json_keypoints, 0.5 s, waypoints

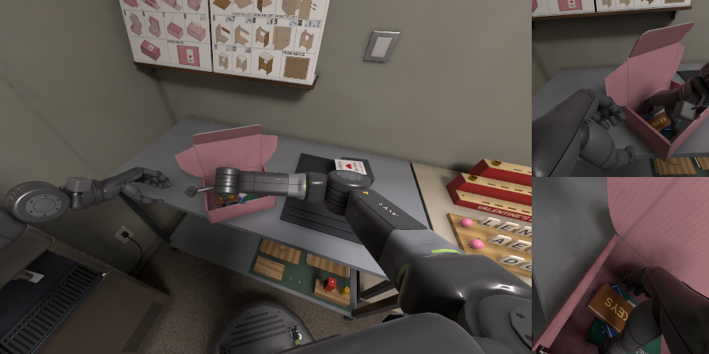R 523 42 829, 0 -1 -100, 99 11 0, 92, tips 15 -4 124, 21 106 124, 4 99 125, -12 99 122, -28 98 106. L 466 208 971, 0 -59 -80, -96 24 -17, 41, tips 15 -19 124, 21 -75 125, 4 -75 125, -13 -75 121, -28 -77 109. Base. Head -12 44. Camera 93 -15 1381, 67 -15 -73, -21 -98 1
{"right": {"points": [523.8, 42.4, 949.4, 467.7, 35.7, 829.7, 579.0, 47.9, 829.2], "thumb": [15.1, -4.4, 124.2], "index": [20.8, 106.2, 124.0], "middle": [4.2, 98.7, 125.4], "ring": [-12.3, 98.8, 121.8], "little": [-27.9, 98.3, 105.5]}, "left": {"points": [466.8, 279.7, 1067.9, 437.5, 215.7, 966.1, 495.4, 201.3, 976.6], "thumb": [15.1, -19.1, 124.0], "index": [21.1, -74.6, 125.3], "middle": [4.2, -74.8, 125.3], "ring": [-12.9, -75.0, 121.4], "little": [-27.7, -77.2, 109.0]}, "base": [0.0, 0.0, 0.000], "head": [-0.209, 0.777]}

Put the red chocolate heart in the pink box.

{"right": {"points": [519.8, 38.2, 999.5, 465.1, 31.6, 879.7, 573.8, 43.5, 879.3], "thumb": [15.3, -5.3, 123.4], "index": [20.8, 100.5, 125.6], "middle": [4.3, 99.3, 125.4], "ring": [-12.3, 98.6, 121.7], "little": [-27.8, 100.0, 105.1]}, "left": {"points": [466.6, 279.4, 1068.0, 437.3, 215.6, 966.0, 495.4, 201.1, 976.5], "thumb": [15.2, -19.1, 124.0], "middle": [4.2, -74.7, 125.3], "ring": [-12.5, -75.5, 121.4], "little": [-27.7, -77.1, 109.0]}}
